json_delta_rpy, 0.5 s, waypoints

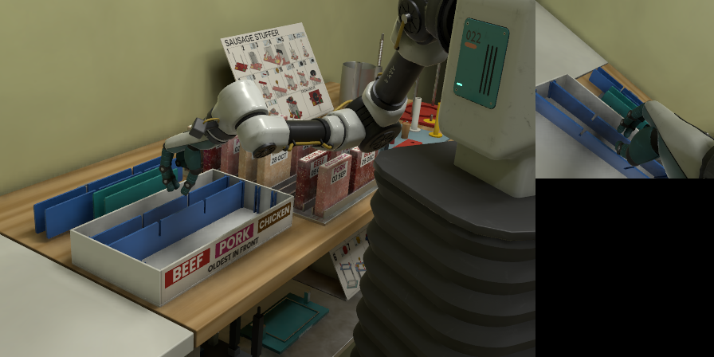R 351 -441 115, 7 -7 -100, 56 -82 10, 12, tips 15 33 124, 23 60 125, 6 60 125, -10 40 65, -21 39 59. Base. Camera 723 692 638, -41 -83 -39, -91 42 6

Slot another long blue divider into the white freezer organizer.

{"arm": {"position": {"x": 84.5, "y": -177.0, "z": -2.0}, "rotation": {"roll": -0.2, "pitch": 1.1, "yaw": -3.3}, "thumb": {"thumb_x": -0.6, "thumb_y": -0.6, "thumb_z": 0.1}, "middle": {"middle_x": -0.4, "middle_y": 0.2, "middle_z": 0.1}, "ring": {"ring_x": -0.1, "ring_y": 0.3, "ring_z": 0.0}, "little": {"little_x": 0.2, "little_y": 0.0, "little_z": 0.1}}}
